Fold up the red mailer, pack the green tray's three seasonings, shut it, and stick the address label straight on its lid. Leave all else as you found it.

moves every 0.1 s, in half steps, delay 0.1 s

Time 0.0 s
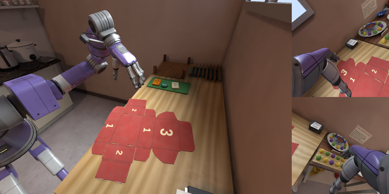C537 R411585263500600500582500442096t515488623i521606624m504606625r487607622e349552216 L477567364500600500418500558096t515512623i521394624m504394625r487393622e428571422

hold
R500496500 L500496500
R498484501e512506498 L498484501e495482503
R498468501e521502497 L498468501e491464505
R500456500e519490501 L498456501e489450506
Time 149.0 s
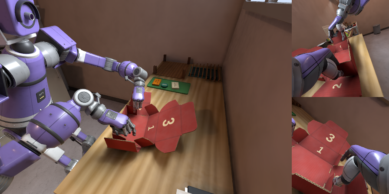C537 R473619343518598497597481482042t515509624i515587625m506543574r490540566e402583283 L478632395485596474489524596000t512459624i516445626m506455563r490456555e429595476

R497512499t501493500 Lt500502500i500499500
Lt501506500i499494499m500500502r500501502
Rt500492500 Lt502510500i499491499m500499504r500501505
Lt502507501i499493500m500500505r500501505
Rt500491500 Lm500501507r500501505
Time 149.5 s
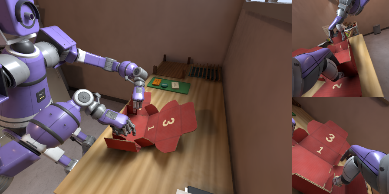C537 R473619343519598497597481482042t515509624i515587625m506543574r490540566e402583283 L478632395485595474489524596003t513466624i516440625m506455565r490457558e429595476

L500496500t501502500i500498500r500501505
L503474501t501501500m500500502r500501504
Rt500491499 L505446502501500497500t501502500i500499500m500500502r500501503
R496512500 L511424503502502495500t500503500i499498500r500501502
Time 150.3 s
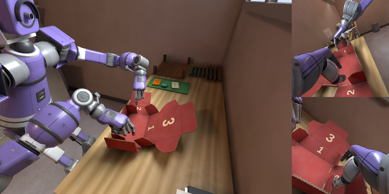C537 R472618343519598497597481482045t515506624i515587625m506543574r490540566e402583282 L484614395494597478495521598014t515474624i515433625m507456573r490460566e434587476

R497514499t501494500 L572496497516522459500t500502500
L560498497513518466500t500503500i500497500
Rt502496499 L544498497509512475500
L524500498505506484500
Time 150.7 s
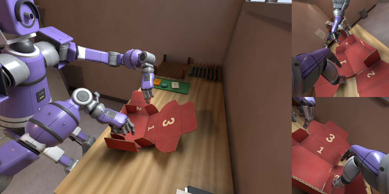C537 R472618343518598497597481482046t515504624i515587625m506543574r490540566e402583283 L500613395520597489516508598019t515477624i515429625m507456574r490460566e441582468

Rt502497500 L509500500
R499514498t503497500
Rt503498501
Rt502499500
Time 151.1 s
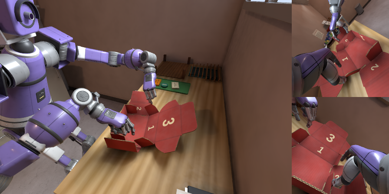C537 R472618343518598497597481482046t517505624i515587625m506543574r490540566e402583282 L503613395527596490519505598021t515478624i515428625m507456574r490460566e442582466

hold
Rt501498500 L500502500
Rt501498500
hold
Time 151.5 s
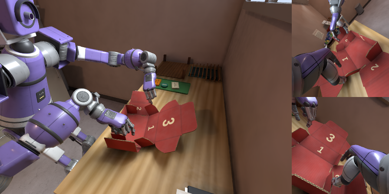C537 R472618343518598497597481482043t518507624i515587625m506543574r490540566e402583282 L503613395527596490519505598021t515478624i515428625m507456574r490460566e442582466

hold
L500524500
L499548498
Rt500496501 L500552496
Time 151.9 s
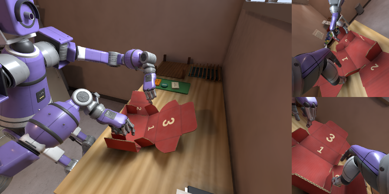C537 R472618343519598497597481482042t518508624i515587625m506543574r490540566e402583282 L503614395527596490519505598021t515478624i515428625m507456574r490460566e441583467

L500542496t500497500i499503500
L499524489t500495500i499505500
L497508481t500495500i500505500
Rt500495500 L498500480t500496500i500506500
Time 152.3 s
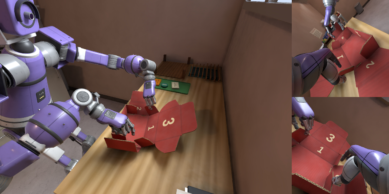C537 R472618343519598497597481482041t518509624i515587625m506543574r490540566e402583282 L503623394526596490519505598017t515476624i515430625m507456574r490460566e440587465

L499500485t500496500
Rt500494500 Lt500499500
Lt501491498i502509498m500500498r500500499
Rt500493500 Lt500499500i500502500m499500500r499500500
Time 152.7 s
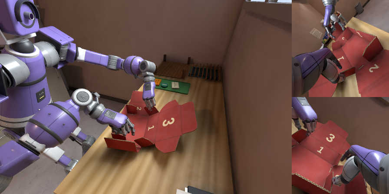C537 R472618343519598497597481482041t518509625i515587625m506543574r490540566e402583282 L502623391527596490519505598010t515471624i515436626m507456574r490460566e441587464

Lt500494499i501506499m500500499r500500499
Rt500493499 Lt501489497i502511496m500500497r500500497
Rt500493499 Lt502480493i504520492
Rt500493499 Lt499501502i499499502m500500502r500500501
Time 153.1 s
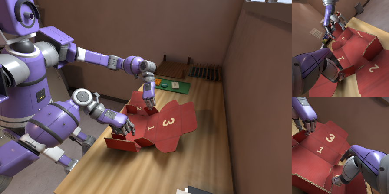C537 R472618343519598497597481482042t518508624i515587625m506543574r490540566e402583282 L502623391527596490519505598000t515465623i517444624m506456573r490460565e441587464

Lt499502501i498496501m500501503
Lt500494498i499505498m500501500r500499500
Rt501494500 Lt502480492i503519492m500500497r500500497
Rt501495500 Lm500500497r500500497
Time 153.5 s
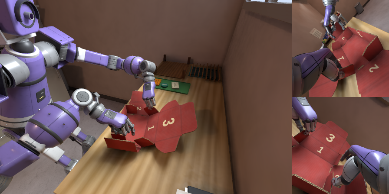C537 R472618343519598497597481482044t518507624i515587625m506543574r490540566e402583282 L502623391527596490519505598000t515462623i517446623m506457573r490459565e441587464

Lm500500497r500500497
Rt501496501 Lm500500497r500500497
Lt502482493i503516492m500500497
Lm500500497r500499497
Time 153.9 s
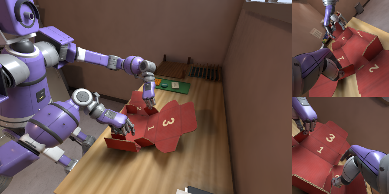C537 R472618343519598497597481482044t518507624i515587625m506543574r490540566e402583282 L502623391527596490519505598000t515461623i517448624m506457569r490459561e441587464

Rt500496500
L500500500m500500497r500499497
L496502500e500494509
L488502502
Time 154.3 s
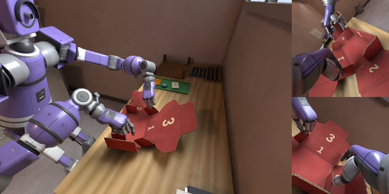C537 R472618343518598497597481482043t518507624i515587625m506543574r490540566e402583282 L502623391527596490519505598000t515461623i517448624m507456566r490458558e441587464

L481504503m500499498r500499499
L475506504
L473508505
Rt500494500 L471510505
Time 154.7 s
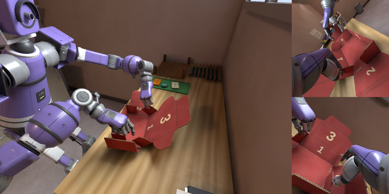C537 R472618343519598497597481482042t518508624i515587625m506543574r490540566e402583282 L498623392527596490519505598000t515460623i517448624m507455564r490457556e439587468

L469514506
L469516506
L473518505
L477520504
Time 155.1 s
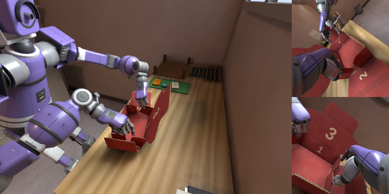C537 R472618343519598497597481482042t518508624i515587625m506543574r490540566e402583282 L492625393527596490519505598000t515460623i517448624m507455563r490457556e436588472

L480520502
Rt500493499 L486516503
hold
hold
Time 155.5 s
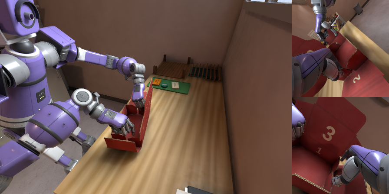C537 R472618343519598497597481482043t518508624i515587625m506543574r490540566e402583282 L488627393527596490519505598000t514460623i517448624m507455563r490457556e433590475

Rt501494500 L499506498
Rt500495500
R501512497498500501500t500493500i500503500
R505514497501500506500t501493500
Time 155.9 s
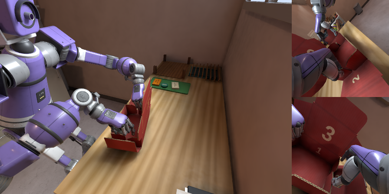C537 R472618343519598497597481482044t518506624i515587625m506543574r490540566e402583282 L488628393527596490519505598000t514460623i517448624m507455563r490457556e433590475

R507516496501500511500i500502500
R505518497500500513500
R502518499501500515500t501496500 Lt504483493
R500518500502502512500
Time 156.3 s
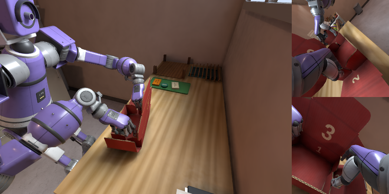C537 R473619342511599498598489482048t519504624i515589625m506543574r490540566e404582283 L488628393527596490519505598000t514460623i517448624m507455563r490457556e433590475

R500518500500502509500t501498500
R499518498500500509500
R499516498500500504500t500500501
Rt500501501
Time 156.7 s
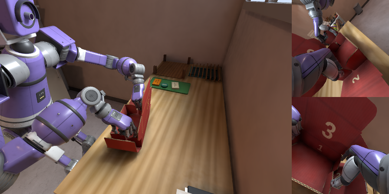C537 R473620343501600500598499481050t519502624i515589625m506543574r490540566e406582284 L488628393527596490519505598000t515460623i517448624m507455563r490457556e433590475

Rt499502501
Rt499504500
hold
Rt499505500
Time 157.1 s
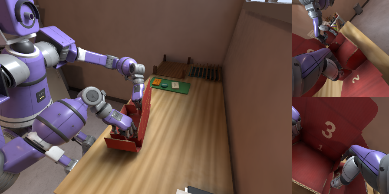C537 R473620342500600500598500481050t518501624i515589625m506543574r490540566e406582285 L488628393527596490519505598000t515460623i517448624m507455563r490457556e433590475

hold
Rt500503501
Rt500503501
hold
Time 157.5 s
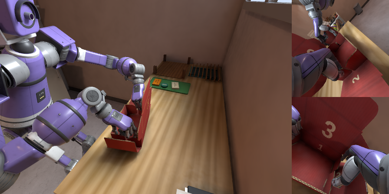C537 R473620342501600500598499481046t517505624i515589625m506543574r490540566e406582285 L488628393527596490519505598000t515460623i517448624m507455563r490457556e433590475

hold
Rt500500501
Rt500499500
R500514500500500500500t500498500 Lt505483493
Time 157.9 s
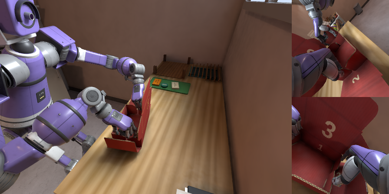C537 R473620342501600500598499481044t517508625i515589625m506543574r490540566e406582285 L488628393527596490519505598000t515460623i517448624m507455563r490457556e433590475

R500516500500500504500t500497500
R498518501499500507500t500496500
R499520498500500509500t501498500
R501522497500500509500t501499500
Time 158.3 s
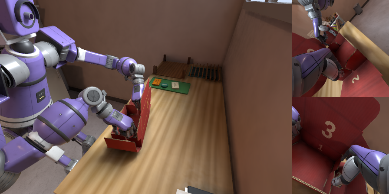C537 R473620343499600501598501481047t517505624i514589625m506543574r490540566e406582285 L487628393527596490519505598000t515460623i517448624m507455563r490457556e433590475

hold
Ri501503500
Rt501503500
Ri501504501
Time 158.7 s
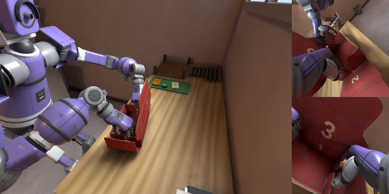C537 R473620343497600501598503481049t517502624i515587625m506543574r490540566e407582285 L487628394527596490519505598000t516460623i517448624m507455563r490457556e433590475

hold
Rt501504501i501505501
hold
Rt501504501i501506500
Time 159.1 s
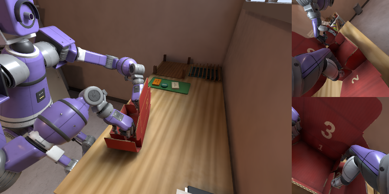C537 R473620343498600501598502481048t517503624i515587626m506543574r490540566e407582285 L487628394527596490519505598000t516460623i517448624m507455563r490457556e433590475

Rt499504501i500502500 L504502500
Rt498509500i500495500m500500499r500500499 L506504499
Rt499516500i501488500m500500497r500500497
Rt500522498i502481498
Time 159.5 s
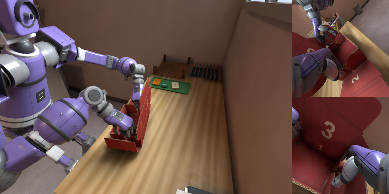C537 R473620343498600501598502481046t516504625i515587626m506543574r490540566e407582285 L487628394527596490519505598000t516460623i517448624m507455563r490457556e433590475

Rt500515499i501486499m500500497r500500497
Rt500502500i501494500m500500497r500500497
Rt499485500i500508500m500500503r500500503
Rt499477500i499515500
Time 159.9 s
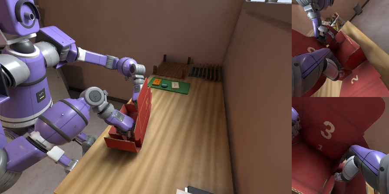C537 R474620342498600501598502481023t516523624i515577625m506543570r490540562e407582285 L488628393527596490519505598000t516460623i517448624m507455563r490457556e433590475

Rt499474500i499517500m500500504
Rt501473499i499517499
Rt503474499i500513499
Rt505485499
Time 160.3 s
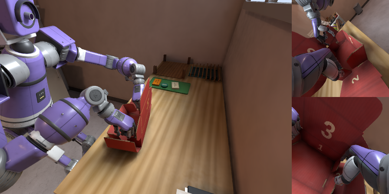C537 R474620342496600501598504481044t511507624i515589625m506543574r490540566e407581285 L488628393527596490519505598000t515460623i517448624m507455563r490457556e433590475

R498524496500500504500t501505500
Rt500511501 L502504499
Ri501505499
Rt500505501
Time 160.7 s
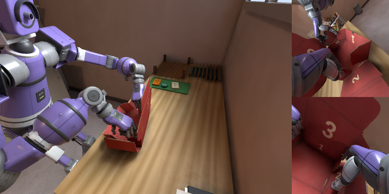C537 R473620343499600501598502482054t515499624i514593625m506543574r490540566e406582285 L488628393527596490519505598000t515460623i517448624m507455563r490457556e433590475

R501522497i501503500
R501512497501500511500
R499502498500500513500t500498500i502504500
R500494500501500515500t500496500i502506500
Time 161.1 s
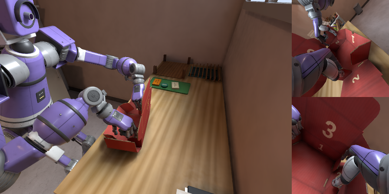C537 R473620343498600501598502482050t515504625i514593625m506543574r490540566e406582285 L488628393527596490519505598000t515460623i517448624m507455563r490457556e433590475

R503488501501500515500i501505500
R505488502502498512500i500501500
R509494500502498508500i499496501
R508502498501500506500i499495501
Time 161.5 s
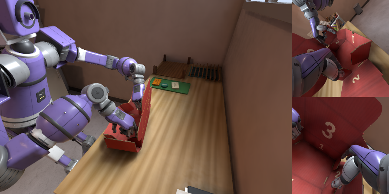C537 R473618343489599502598511482056t515500625i516599625m506543574r490540566e409580286 L488628393527596490519505598000t516460623i517448624m507455563r490457556e433590475

R504504500502500508500
R502506499501500506500i500498500
R502508499500500504500
R502512499
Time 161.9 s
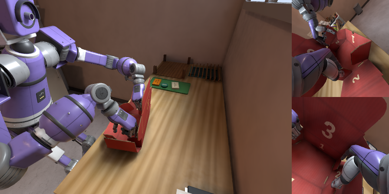C537 R474618343484599503597516483054t515500625i515594626m506543574r490540566e410579287 L488628393527596490519505598000t516460623i517448624m507455563r490457556e433590475

R500516500e500498500
R500516500500500504500
hold
hold
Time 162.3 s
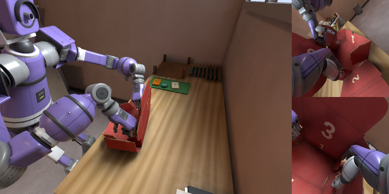C537 R474618343484599503597516483053t515500625i515592626m506543574r490540566e410579287 L488628393527596490519505598000t516460623i517448624m507455563r490457556e433590475

Ri501502499 Lt503486494i502514493
Ri501503499 Lt501494498i501506497
Lt500501500i500499500
R497514499i501503500 Lt500501500i500499500
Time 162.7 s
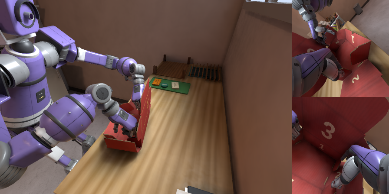C537 R474619343484599503597516483053t515500625i515592625m506543574r490540566e410579287 L488628393527596490519505598000t516461623i517448624m507455563r490457556e433590475

Ri501504500 Lt500502500i500499500
Lt500502500i500498500
Lt500504500i499495500m500500501
Lt500506501i499493501m500501505r500502505
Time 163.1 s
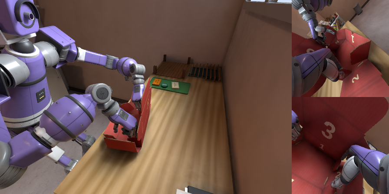C537 R474618343484599503597516483053t515500625i515593625m506543574r490540566e410579287 L488628393527596490519505598000t515463623i517446624m507455563r490457556e433590475

Ri501502501 Li499493501m500501504r500501505
Ri501500501 Lt500504501i499495501m500501507r500500506
Lt500503501i499496501r500501506
Ri502495501 L500480500t500503500i500497500m500500505
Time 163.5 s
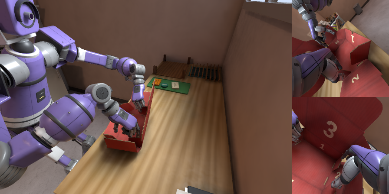C537 R475618343485599503597515483056t515500625i514599625m506543574r490540566e410579287 L488628393527596490519505598006t515469624i516438625m507457568r490458561e433590475

Ri502494501 L496454500t500502500i500498500r500501503
Ri502493502 L484438504496496509500t500505500i500495500m499500502
L472436506489488522500t500502500i500498500
Ri501493501 L461454512484482534500t500506500i500494500m500500501
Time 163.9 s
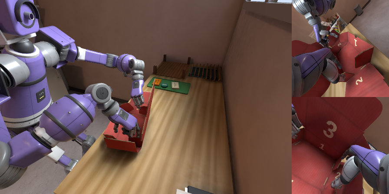C537 R475618343485599503597515483055t515500625i515597625m506543574r490540566e410579287 L486620394524596489518507598011t515472624i515434625m507457573r490460565e434587476

L455478513482478542500t500502500i499498500
Ri501495500 L455492513482478542500t500505500i499495500
L463498511484482534500
Ri501500500 L477500508489488522500t500503500i500497500
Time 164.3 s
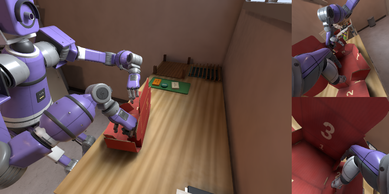C537 R475619343485599503597516483052t515500625i515590626m506543574r490540566e410579287 L476613396500598479499521598018t515476624i515430625m507457574r490460566e429587482

Ri501501500
hold
Ri500502501
R497514499500500504500 L502504499t500498500i500501500
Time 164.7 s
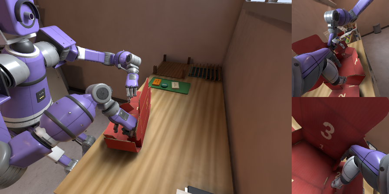C537 R474619343484599503597516483052t515500625i516590625m506543574r490540566e410579287 L472613397492596474491526596022t515479624i515427625m507457574r490460566e427588485

Ri500503500 L500524500t500497500i500502500
Ri501504500 L499550498t501490499i501508499m500500498r500500499e492512502
Ri501504499 L501560497t500499500i500502500m499500500r500500501
Ri501505499 L502552499t501494499i501506499m500500499r500500499
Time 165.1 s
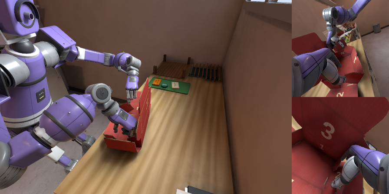C537 R474618343485599503597515483052t515500625i515591626m506543574r490540566e410579287 L472618397492596474491526596017t515476624i515430625m507457574r490460565e426589485

L502530499t500504501i500498501m500500501r500500501
L500512500
Li499497501
Lt499498500i499501500
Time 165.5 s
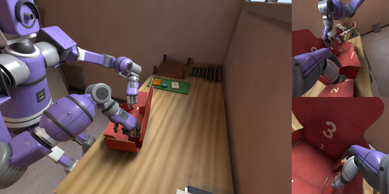C537 R475618343485599503597515483055t515500625i515596625m506543574r490540566e410579287 L472625397492596474491526596016t515475624i516431625m506457574r490460566e425592484

Ri501498501 Lt500497499
Ri501497501 Lt500488497i501511497m500500499r500500499
Ri501496501 Lt500496500i500505500m500500501r500501500
Ri501494501 Lt500493499i501508499m500499500r500500499
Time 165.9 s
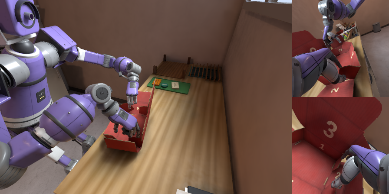C537 R475618343485599503597515483056t515500625i515598625m506543574r490540566e410579287 L472625397492596474491526596011t515472624i515433625m506457574r490460566e425592484

Lt500504501i499497501m500500501r500500501
Ri501493501 Lt500499500i500503500r500499500
Lt501491498i501510497m500500498r500500498
Ri501495501 Lt500498501i500502501m499500500r500501500
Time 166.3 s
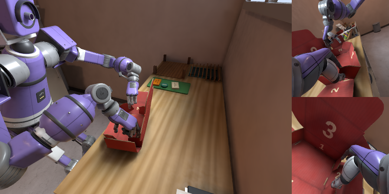C537 R475618343485599503597515483054t515500625i515594625m506543574r490540566e410579287 L472625397492596474491526596007t515469624i515437625m507457574r490460566e425592484

Lt500499501i500502501m500500501r500500501
Ri501499501 Lt500500502
Ri501501501 Lt500497500i501505500
L502502499t500495500i501505500
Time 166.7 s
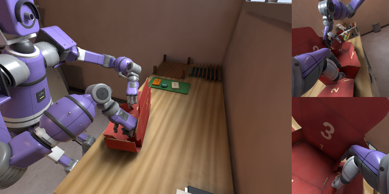C537 R475619343485599503597515483052t515500625i515590626m506543574r490540566e410579287 L472625397492596474491526596001t515466624i516442626m506457574r490460566e425591484

Ri501502500 Lt500494500i501505500
Ri501503500 Li500505500
Ri501504499 Lt500492497i501509497m500500499r500500499
Lt502482491i504520490m500500497r500500497
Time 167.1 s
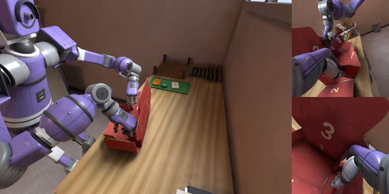C537 R474618343485599503597515483052t515500625i515590626m506543574r490540566e410579287 L472625397492596474491526596000t515461625i516445626m507457575r490459566e425592484

Ri500505499 Lt504470485i506528484
Lt504468484m500500497r500500497
L502500499t504469485i505527485m500500497r500500497
Ri501502500 Li506527485m500500497
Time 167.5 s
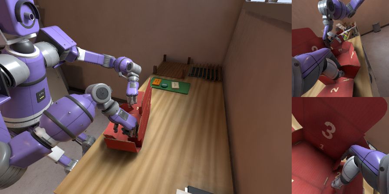C537 R475618343485599503597515483054t515500625i515593625m506543574r490540566e410579287 L472625397492596474491525596000t515461624i517449625m507457572r490459563e425592484

Lm500500497r500500497
L502498499t505471486i506528484m500500497
Ri501498501 Lm500500497r500499497
Ri502497501
